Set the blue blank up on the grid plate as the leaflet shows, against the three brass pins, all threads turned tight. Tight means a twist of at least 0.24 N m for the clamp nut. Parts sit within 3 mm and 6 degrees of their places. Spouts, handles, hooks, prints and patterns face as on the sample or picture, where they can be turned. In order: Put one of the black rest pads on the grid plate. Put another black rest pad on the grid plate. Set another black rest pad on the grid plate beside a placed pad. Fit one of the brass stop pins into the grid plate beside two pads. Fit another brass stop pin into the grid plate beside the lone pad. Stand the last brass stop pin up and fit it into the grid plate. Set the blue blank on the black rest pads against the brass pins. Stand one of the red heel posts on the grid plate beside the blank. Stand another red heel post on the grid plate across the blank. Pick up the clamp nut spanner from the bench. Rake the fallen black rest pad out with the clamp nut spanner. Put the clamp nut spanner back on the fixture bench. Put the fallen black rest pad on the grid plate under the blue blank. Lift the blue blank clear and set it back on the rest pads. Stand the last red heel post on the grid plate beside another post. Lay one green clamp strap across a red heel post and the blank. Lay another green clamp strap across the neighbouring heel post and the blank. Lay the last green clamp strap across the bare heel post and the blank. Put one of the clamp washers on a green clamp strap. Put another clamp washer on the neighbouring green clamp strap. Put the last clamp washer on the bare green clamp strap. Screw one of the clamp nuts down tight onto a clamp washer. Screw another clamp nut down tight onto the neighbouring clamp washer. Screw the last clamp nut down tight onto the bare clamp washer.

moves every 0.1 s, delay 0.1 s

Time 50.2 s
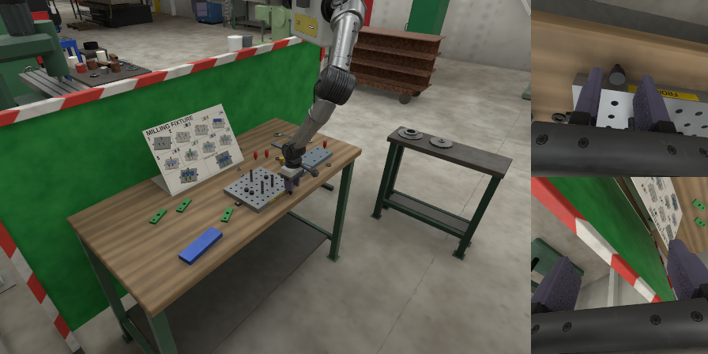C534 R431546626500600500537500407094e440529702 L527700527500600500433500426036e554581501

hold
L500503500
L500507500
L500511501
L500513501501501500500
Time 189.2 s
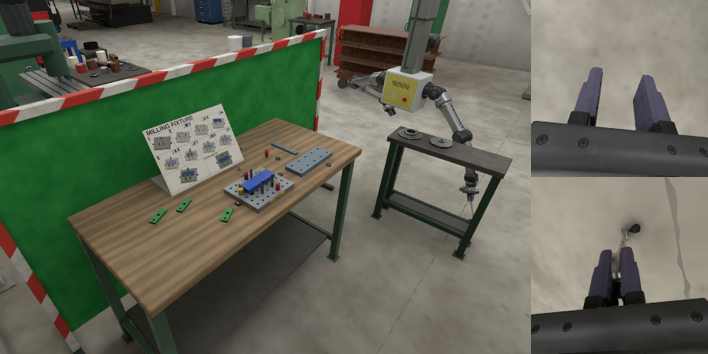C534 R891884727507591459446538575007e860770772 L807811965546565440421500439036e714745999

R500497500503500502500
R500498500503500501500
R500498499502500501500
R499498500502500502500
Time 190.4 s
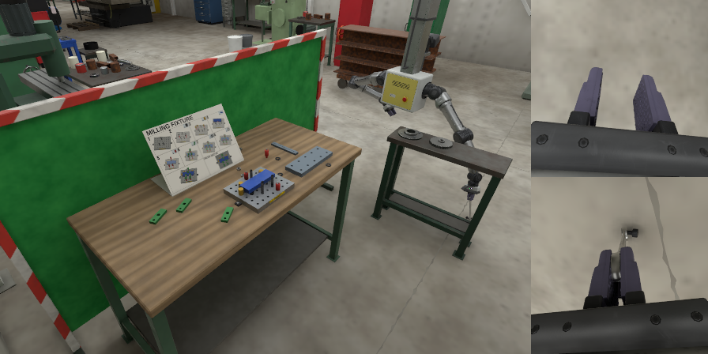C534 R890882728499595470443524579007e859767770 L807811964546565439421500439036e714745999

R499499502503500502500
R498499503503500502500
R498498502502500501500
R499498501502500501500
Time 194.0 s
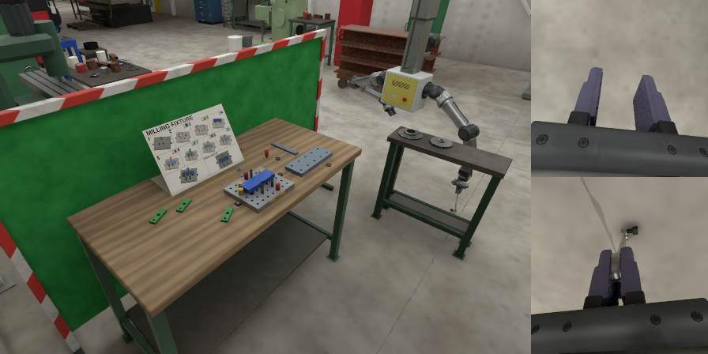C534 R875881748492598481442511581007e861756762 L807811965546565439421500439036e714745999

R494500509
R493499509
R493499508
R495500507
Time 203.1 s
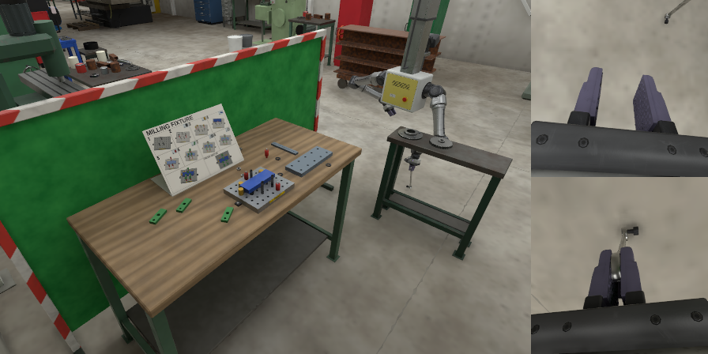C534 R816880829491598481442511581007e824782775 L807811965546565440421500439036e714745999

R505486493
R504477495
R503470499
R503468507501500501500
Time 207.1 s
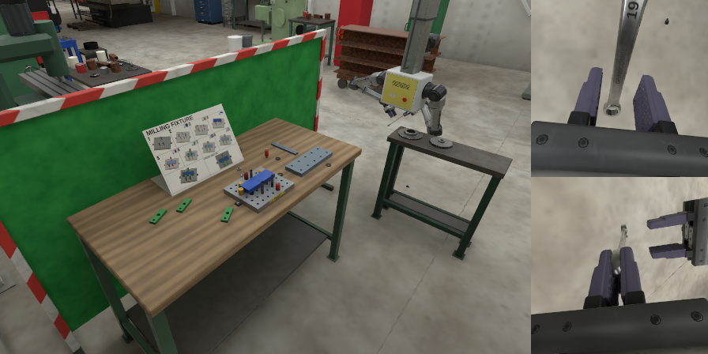C534 R822802943436572527453436561007e853798854 L809815961547564439421499439036e716749999

L507515488
L507512489
L506510491
L505508494
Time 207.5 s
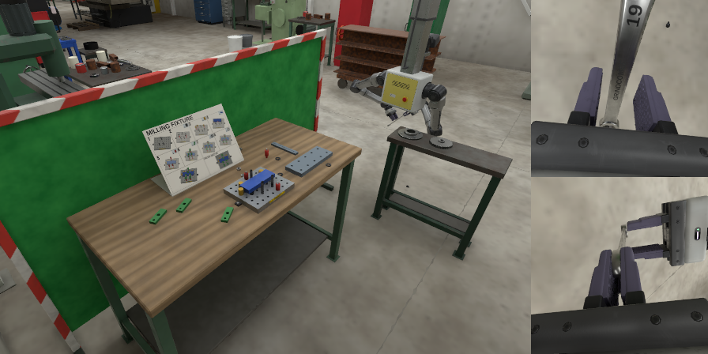C534 R822802943436572527453436561007e853798854 L812820956547564439421499438036e720755999

L504505496
L502503498
hold
L500500500
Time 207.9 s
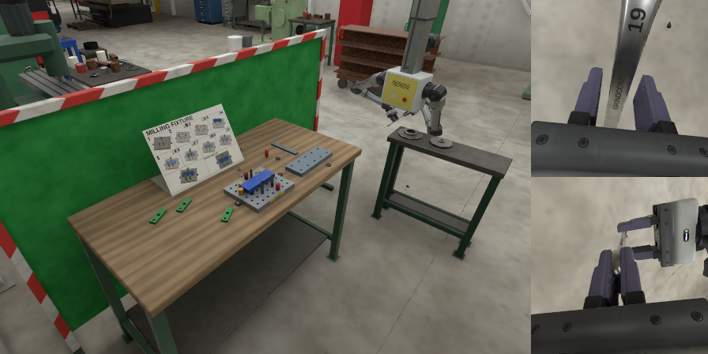C534 R822802943436572527453436561007e853798854 L813822955547564439421499438036e721757999

L500499500500500501464
hold
hold
hold
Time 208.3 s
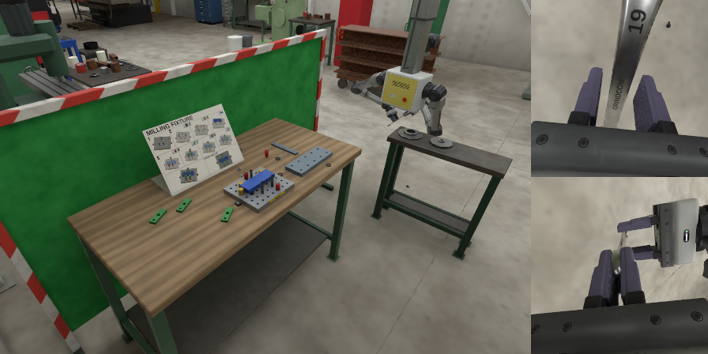C534 R822802943436572527453436561007e853798854 L813822955546565439421498438035e721757999

hold
hold
hold
hold
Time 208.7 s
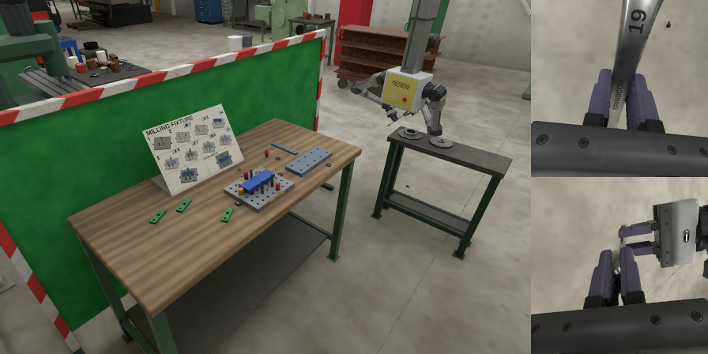C534 R822802943436572527453436561007e853798854 L813822955546565439421498438019e721757999

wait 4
L500501499
hold
hold
L499500500
hold
R501499500500500500523
R501499500 L500500500500500499500
hold
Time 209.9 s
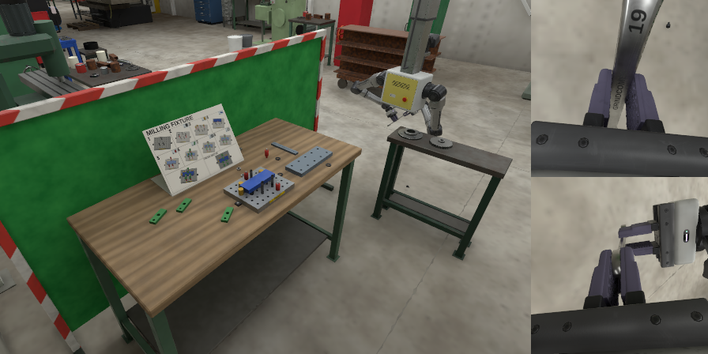C534 R822802943436572527453436561007e853798855 L813822955547564439422498438019e721757999

hold
L500500500
hold
hold
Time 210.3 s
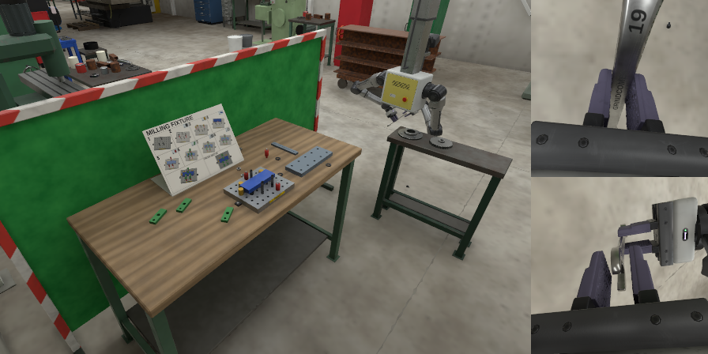C534 R823801943436572527453436561030e854798855 L813822955547564439422499438019e721757999

hold
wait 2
R504496498
R509490496
R516484492
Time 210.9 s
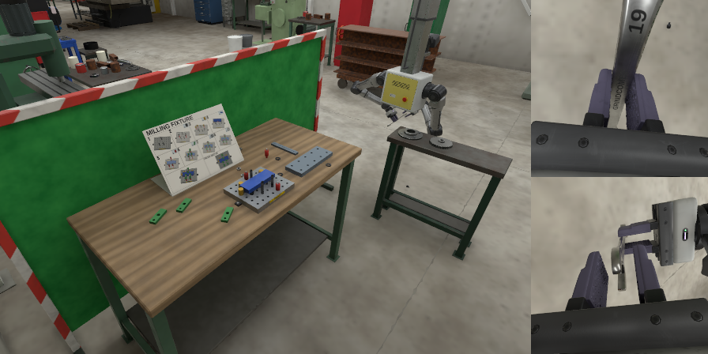C534 R823800942436572527453436561030e855798854 L813822955547564439422499438019e721757999

R520483488500500500497
R517493481501496498500
R511507474501492496500
R504523467502489494500
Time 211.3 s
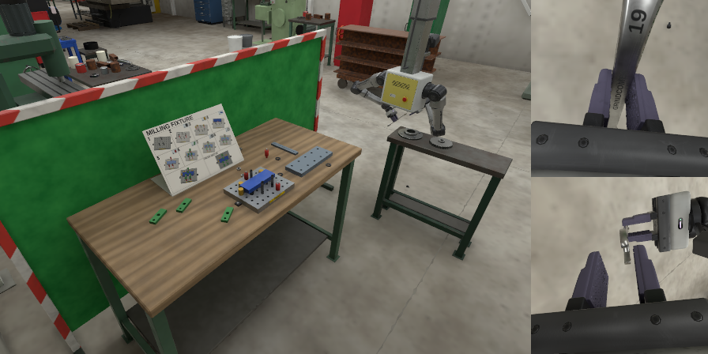C534 R831796936437573526450436558030e861797849 L813822955547564439422499438019e721757999

R498534463502488492500 L498500500500501500500
R496540461502487492500 L494501501502505499500
R497541460502486492500 L490503503505509498500
R498541460502486492500 L487505505507513498500
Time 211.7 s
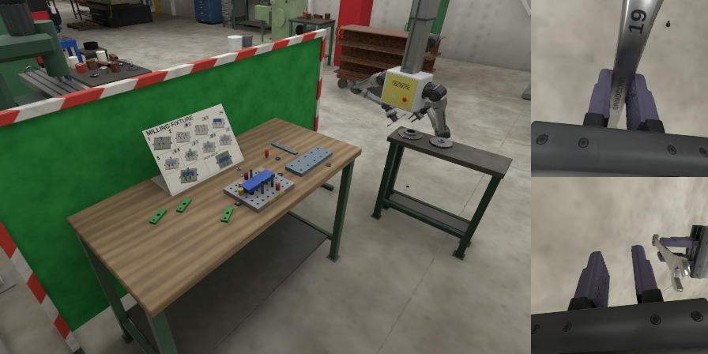C534 R830811920441579517433441545027e862797832 L812822955545565438419501442019e721756999

R498541461502487492500 L485506506508515498500
R498541461502487491500 L484506506508516497500
R497541461502487491500 L484506506508516497500
R497541461502487492500 L484506506508516497500
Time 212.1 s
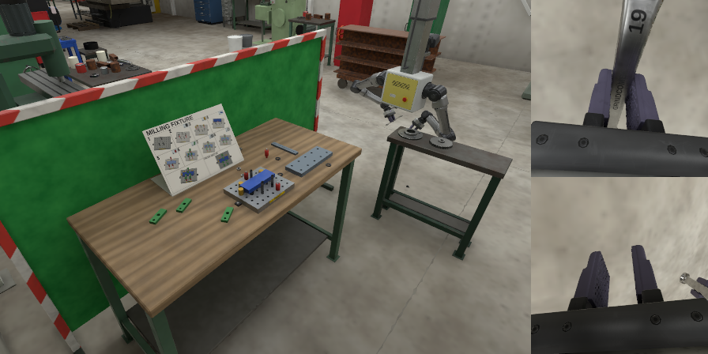C534 R829828903450586508418450528027e863794816 L805825958533571438408510462019e720754999

R498540461502487492500 L483506506508516497500
R498540461503486492500 L484505507508516497500
R498541461503486492500 L485505507508516497500
R498540461502487492500 L484506507508516497500
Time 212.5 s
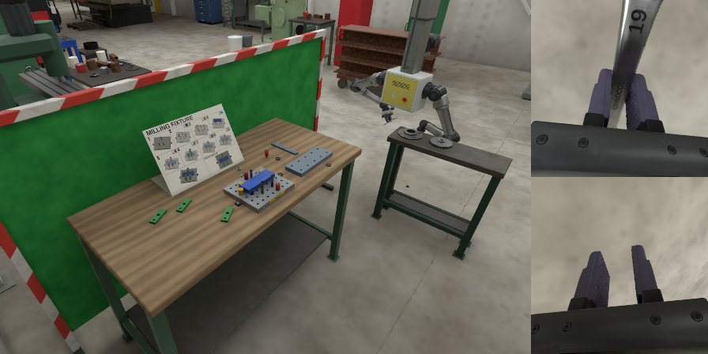C534 R828846885459591502409459509027e862791804 L798827961522577441402518487019e719752999

R498540461502487491500 L484506506508516497500
R498540462502487491500 L484506507508516497500
R498540462502487492500 L484506507508515497500
R498540462502487492500 L484505507508515497500
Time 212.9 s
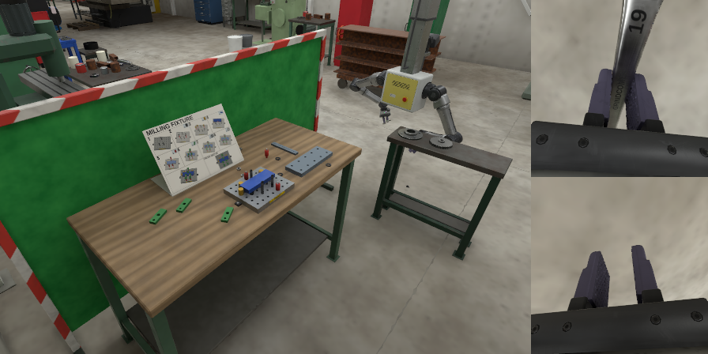C534 R827864869471596498405471489027e860788796 L791830963512584446404523514019e718750999

R498540462503487492500 L484505507509516497500
R498540461503487492500 L485505508509516498500
R498540461502487491500 L485506507508516498500
R498539462502487491500 L485506507508516497500
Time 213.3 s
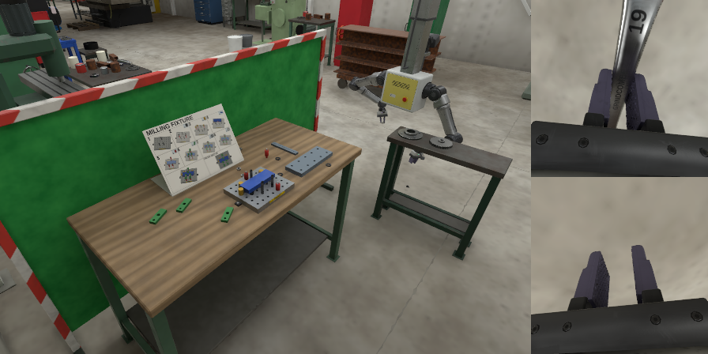C534 R827882852483599498406483469027e856787791 L784833967504590456411523539019e716748999

R498539464502487492500 L484505508508516497500
R498541467502487492500 L484505508508516497500
R498541472502487492500 L485505508508515497500
R499538480502492495500 L485505508508515497500e497493501
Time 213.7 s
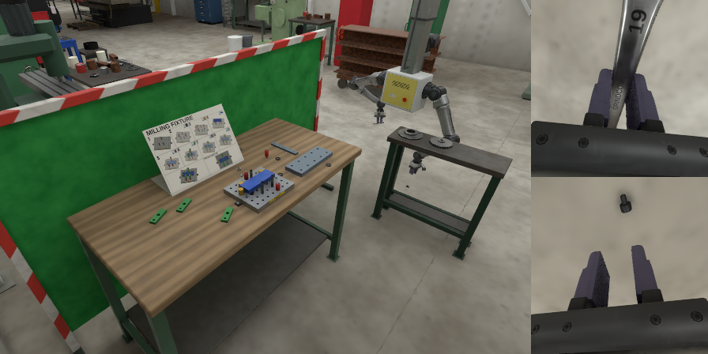C534 R826900836496600499413496450027e849790792 L778835970499594467425521562019e714746999

R499534487501496498500 L485505508508516497500
R500532493500499499500 L486505508508516497500
R500531497 L486505508508516498500
R500525499 L485505508508516497500
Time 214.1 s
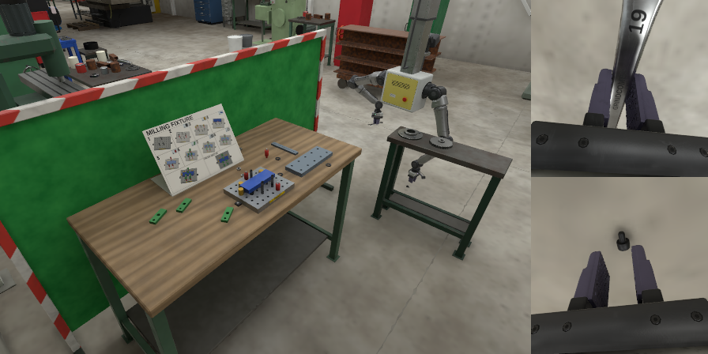C534 R826915831499600500416500445027e841796801 L771838973497598479443515580019e712743999

R500517500 L485505507508516497500
R500509499 L485505507508516497500
L487505507508515497500
L488505506507513498500
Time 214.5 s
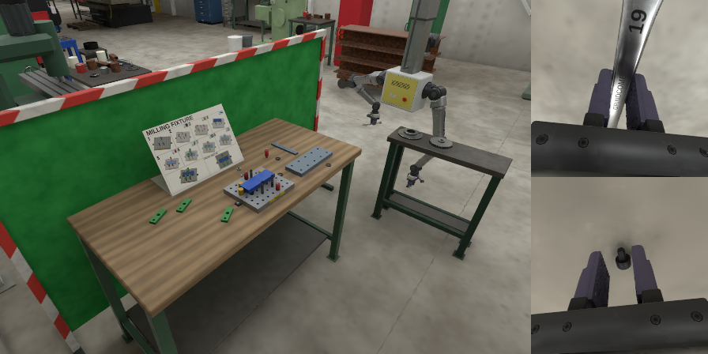C534 R825921831499600500416499446027e839798806 L765840977498600492465506593019e709741999

L490504505506511498500
L494501504504507499500
R500500501
hold
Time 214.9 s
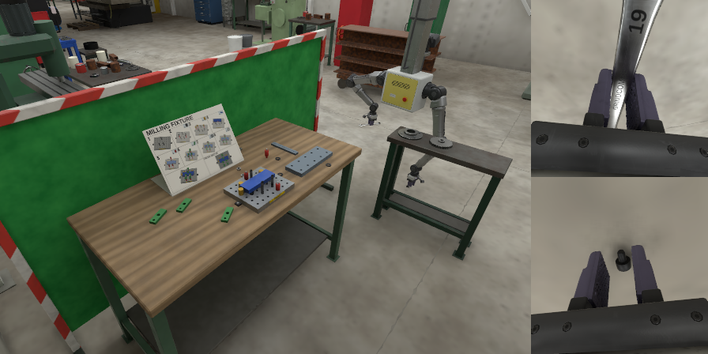C534 R825921830499600500416499446027e839798806 L761842978500600500478500597019e708740999

L501500500
hold
R500503500
R500506501500499500500
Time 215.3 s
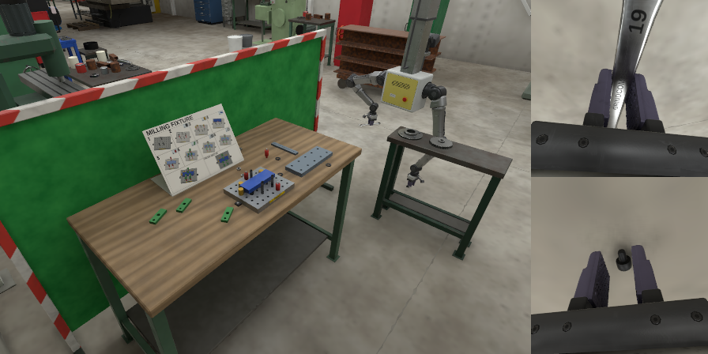C534 R826921830500600500416499446027e838799806 L762842978500600500478500597019e708740999

R499510502
R500513501500499499500
R499515501
R499514500
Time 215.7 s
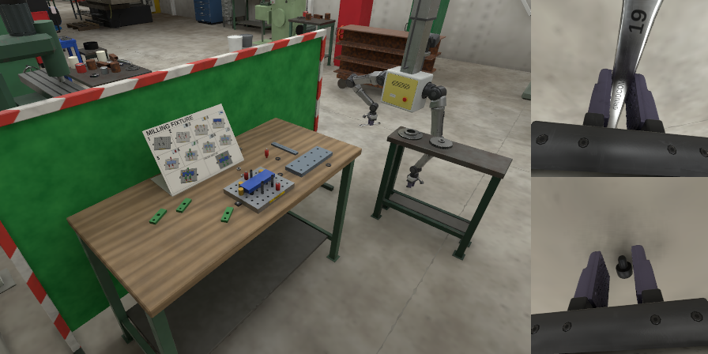C534 R826926831500600500417500444027e834801814 L762842978500600500478500597019e708740999

R500510500
R501507500
hold
hold
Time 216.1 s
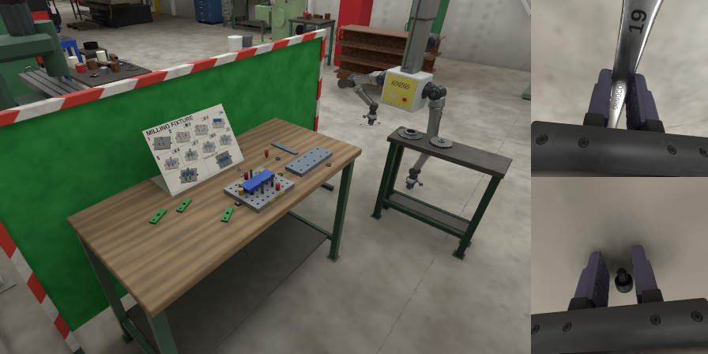C534 R825930831500600500417500444027e831803821 L761842978500600500478500597019e708740999

hold
R499500499500500500473
R499500500
hold
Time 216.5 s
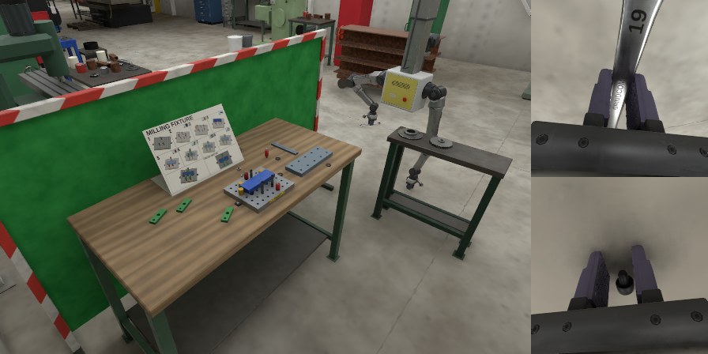C534 R825930830500600500417500444027e830803821 L762842978500600500478500597019e708740999

hold
hold
hold
hold
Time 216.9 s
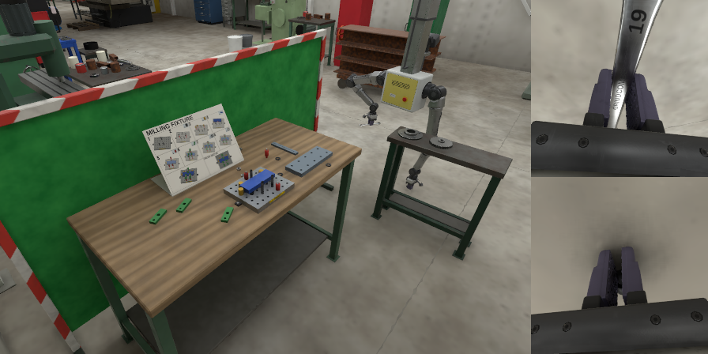C534 R825930831500600500417500444009e830803821 L762842978500600500478500597019e708740999

hold
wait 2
R500496500
R500491500
R501482499
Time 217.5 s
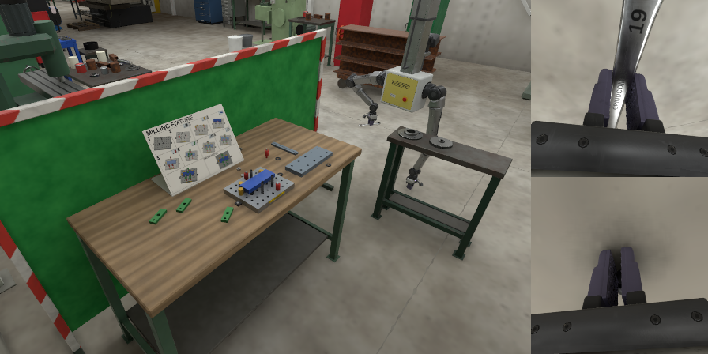C534 R825929831500600500417500444008e833802817 L761842978500600500478500597019e708740999

R501473499
R501468499
R502467502
R503468505
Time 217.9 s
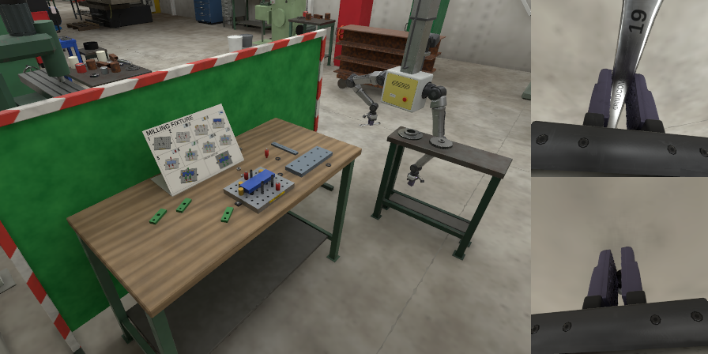C534 R826917831501600500417500444008e841796800 L762842978500600500478500597019e708740999

R504468508e521485478
R507466510
R511464513
R516461517500499500500
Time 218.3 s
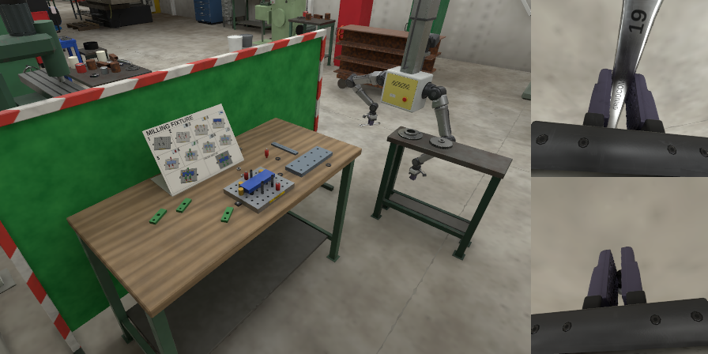C534 R828903834500600500417500445008e850789791 L761842978500600500478500597019e708740999

R520458523
R522458527
R523459528
R523459528
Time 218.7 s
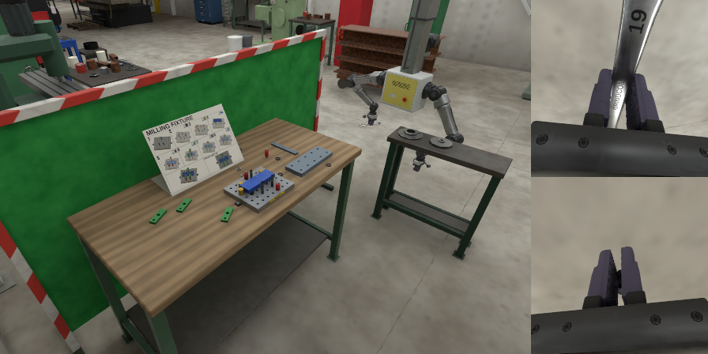C534 R836884844501600500417500444008e861783788 L762842978500600500478500597019e708740999

R523459528500499500500
R523459527
R523459527
R524459528
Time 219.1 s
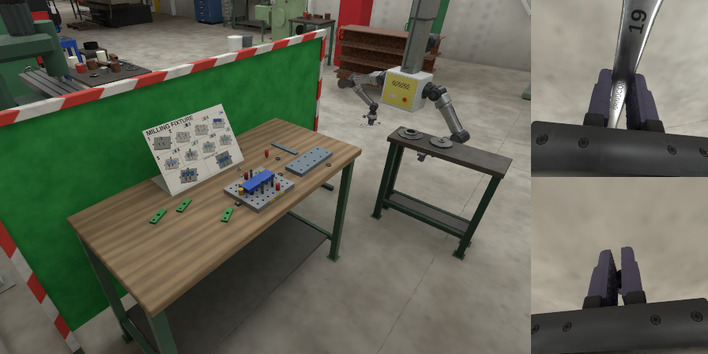C534 R846866855500600500418500443008e870778789 L762842978500600500478500597019e708740999

R524459528500499500500
R523459528e522492512
R523460527e522492514
R522460527
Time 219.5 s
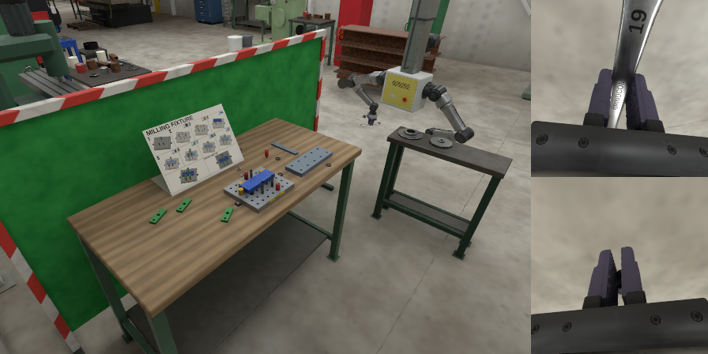C534 R856848867500600500418500442008e879775794 L761842978500600500478500597019e708740999

R521462525
R518467522500499501500
R514474517
R509483511
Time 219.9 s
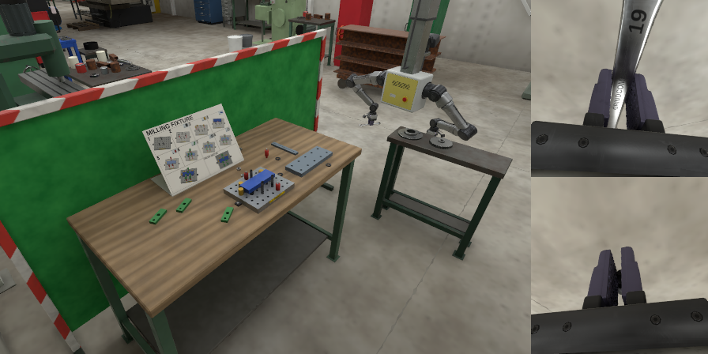C534 R865833877500600500419500441008e885772800 L762842978500600500478500597019e708740999

R505490506
R502495503
hold
R500500501
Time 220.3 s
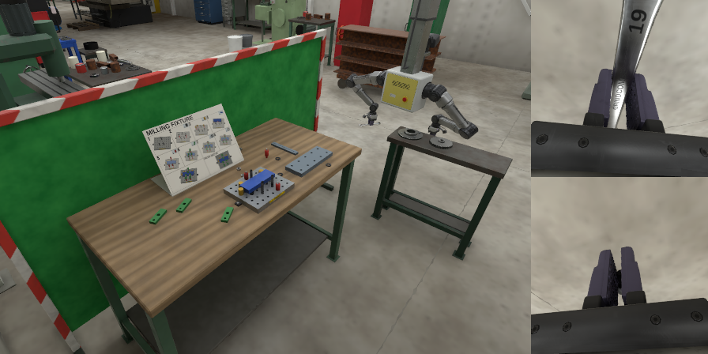C534 R867829879500600500419499441008e886772801 L762842978500600500478500597019e708740999

hold
L500499500
R500499500 L500498500
R500496500e500495499 L500495500e501494501
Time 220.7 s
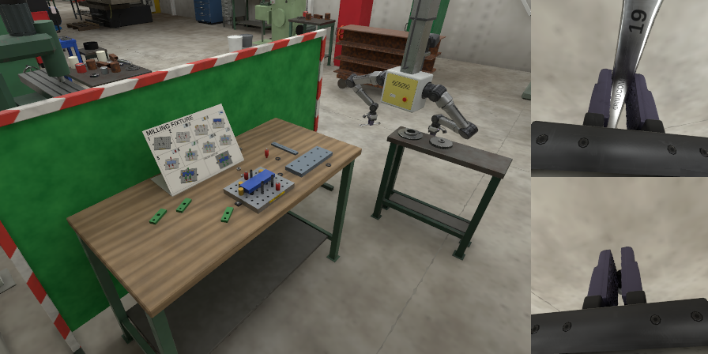C534 R867829880500600500419500441008e886772801 L762842978500600500478500597019e708740999

R500492500e500491499 L500491500e501490501
R500489500e499488499 L500488500e500487500
R500486500e500485499 L500486500e500485500
R500482500e500482500 L500482500e500482500
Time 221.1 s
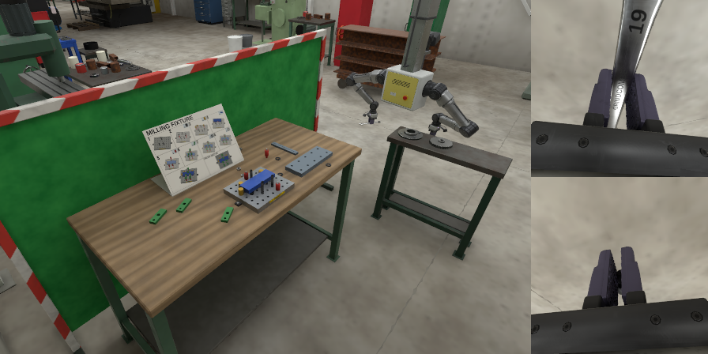C534 R867824879500600500419500441008e886767801 L761837978500600500478500597019e708735999

R500480500e500480500 L500479500e500479500
R500477500e500478500 L500477501e499477500
R500474500e501477500 L500474501e499475500
R500473500e502477500 L500473500e498474501
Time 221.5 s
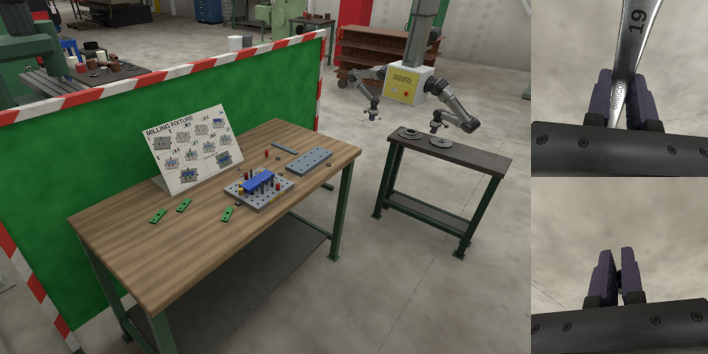C534 R867814879500600500419500441008e887758801 L761827978500600500477500597019e708725999

R500477500e501479500 L500476500e499477500
R500480500e500480500 L500480500e500480500
R500481500e500480500 L500480500e500480500
R500480500e500480500 L500479500e500479500
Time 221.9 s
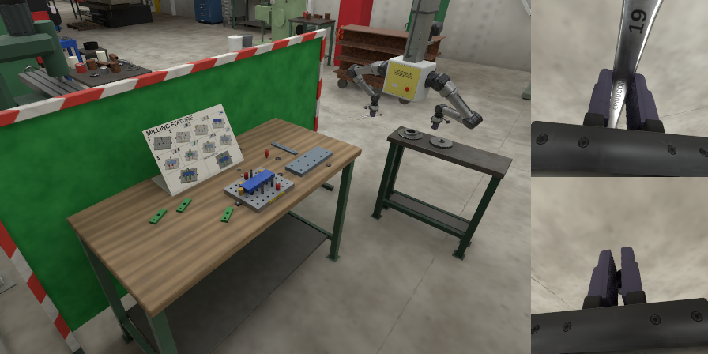C534 R867804879500600500419500441008e887749801 L762817978500600500477500597019e708716999

R500481501e500480500 L500480500e500480500
R500480501e500480500 L500480500e500479500
R500478500e500479499 L500478500e500478500
R500479500e500479499 L500478500e500478500
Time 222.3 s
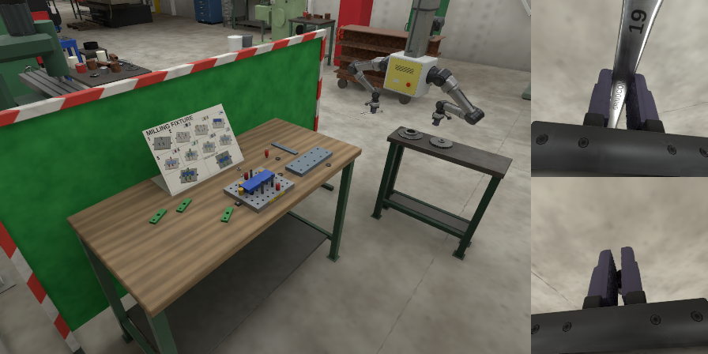C534 R867795880500600500419500441008e887740801 L761808978500600500478500597019e708707999

R500479500e500479500 L500478500e500479500
R500479500e500479500 L500479500e500479500
R500478500e500479499 L500478501e500478500
R500479500e500479500 L500479500e500479500
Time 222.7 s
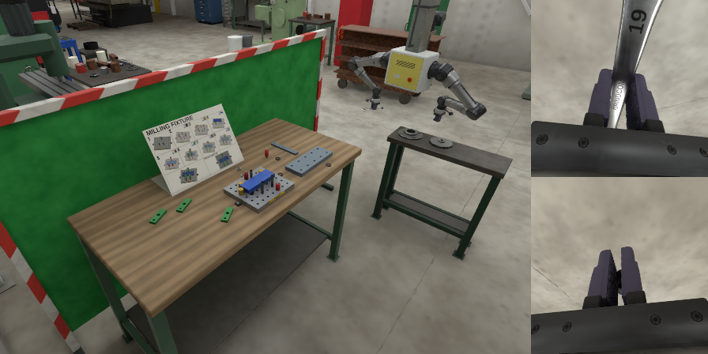C534 R867786879500600500419500441008e887730801 L761799978500600500477500597019e708698999

R500480500e500479500 L500480500e500480500
R500481500e500479500 L500480500e500480500
R500479500e500479500 L500478500e500478500
R500478500e500479500 L500478500e500478500
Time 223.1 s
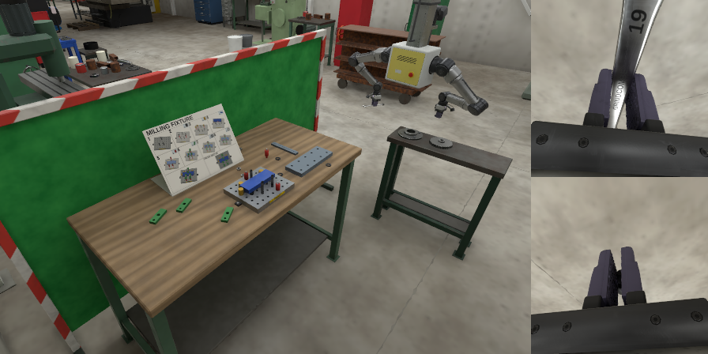C534 R867777879500600500419500441008e887721801 L761790978500600500478500597019e708689999

R500479500e500479500 L500479501e500479500
R500479500e500479500 L500479500e500479500
R500479500e500479500 L500479500e500479500
R500480500e500479500 L500479500e500479500
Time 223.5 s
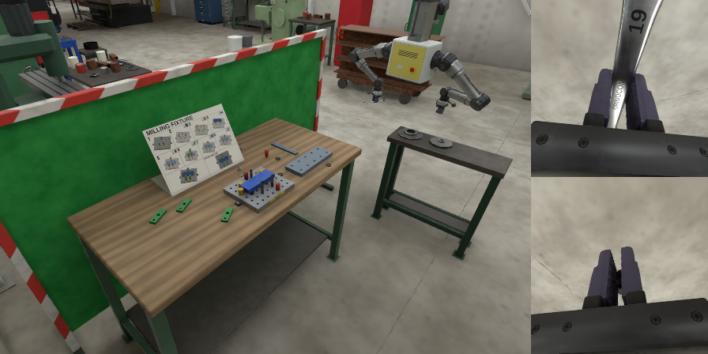C534 R867768879500600500419500441008e887712801 L761780978500600500478500597019e708680999

R500480500e500479500 L500479500e500479500
R500478501e500479500 L500478500e500478500
R500477501e500479500 L500477500e499478500
R500480500e500479500 L500479500e500479500
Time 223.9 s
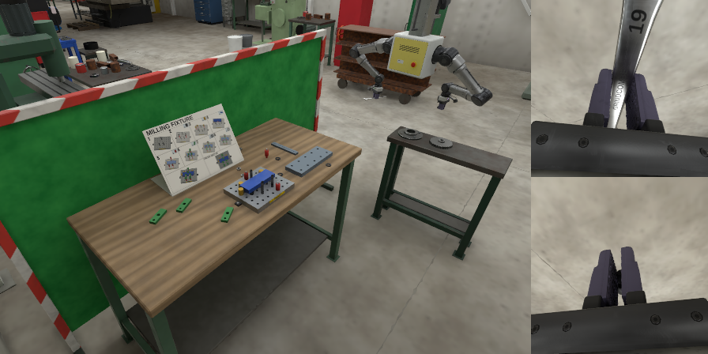C534 R867758880500600500419500441008e887703801 L762771978500600500478500597019e708670999

R500479500e500479499 L500479500e500478500
R500479500e500478500 L500478500e500478500
R500478500e500478500 L500477500e500477500
R500478500e500478500 L500478500e500478500
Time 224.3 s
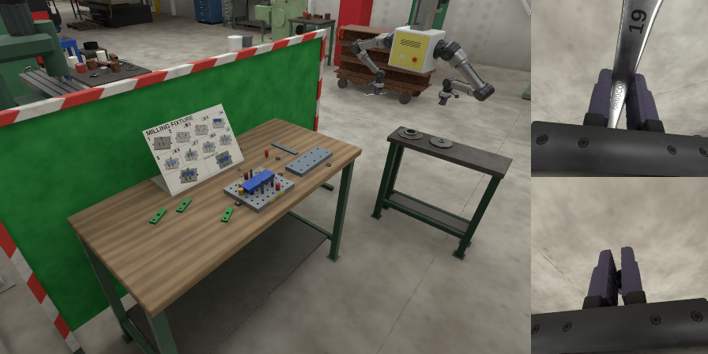C534 R867749879500600500419500441008e887694801 L761762978500600500478500597019e708661999

R500477500e500478500 L500478501e500478500
R500478500e500478500 L500478500e500478500
R500479500e500478500 L500478500e500478500
R500479500e500478500 L500478500e500478500
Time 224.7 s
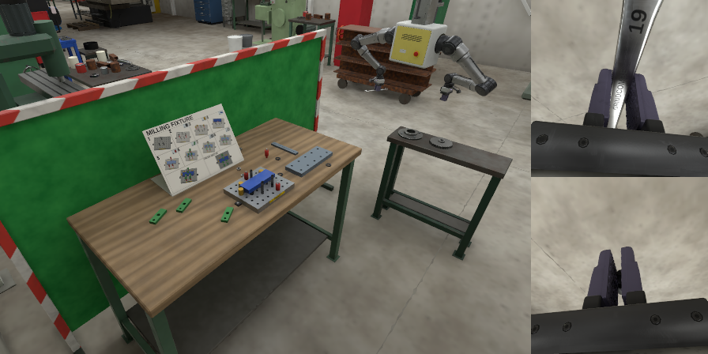C534 R867740879500600500419500441008e887684801 L761752978500600500478500597019e708651999

R500479500e500479500 L500479500e500478500
R500481500e499480500 L500481500e500480500
R500484500e499481500 L500484500e501482500
R499488500e499484500 L500487500e501485500
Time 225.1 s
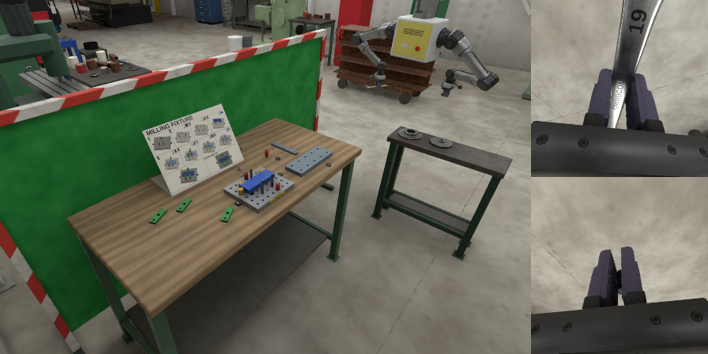C534 R867731879500600500419500441008e886675801 L761744978500600500478500597019e708643999

R499491501e500490500 L500490500e500490500
R500494501e500495500 L500493500e499494500
hold
hold
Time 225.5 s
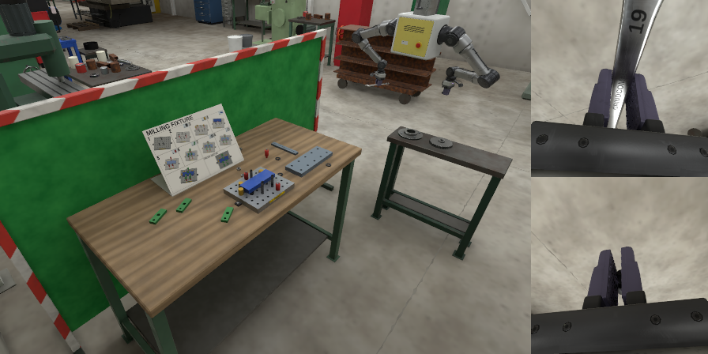C534 R867729880500600500419500441008e886672801 L762742978500600500478500597019e708640999

hold
R500498500 L500498500
R500495500e500495499 L500495501e500495500
R500491500e500491500 L500491501e500491500
R500488500e500487500 L500487500e500487500
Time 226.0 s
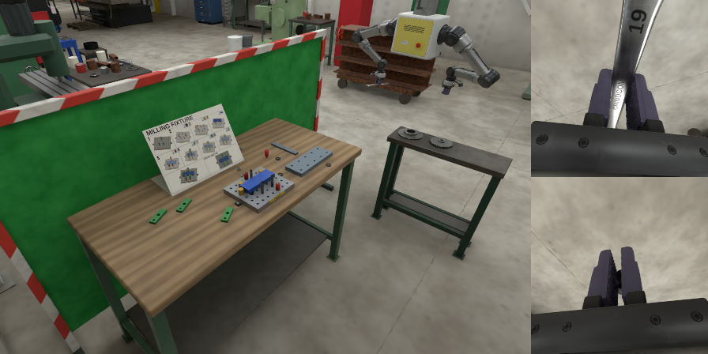C534 R867728879500600500419500441008e886670801 L762740978500600500477500597019e708638999

R500485500e500484500 L500484500e500484500
R500480500e500480500 L500480500e500480500
R500477500e501478500 L500477500e500477500
R500474500e501477500 L500473500e499475501
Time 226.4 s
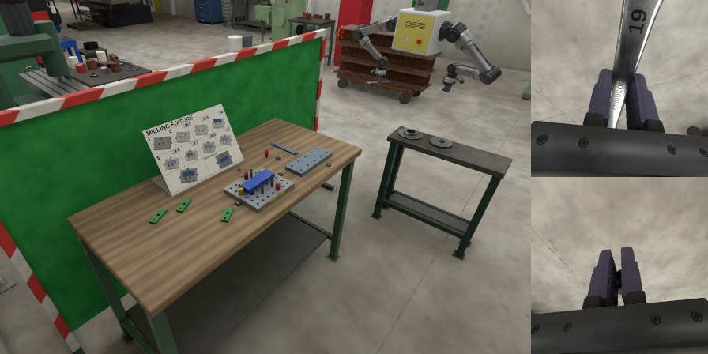C534 R867720879500600500419500441008e886662801 L762733978500600500477500597019e708630999

R500474500e501478500 L500473500e498475501
R500477501e501479500 L500477500e499478500
R500479500e500479500 L500480500e500479500
R500478500e500478499 L500478500e500478500
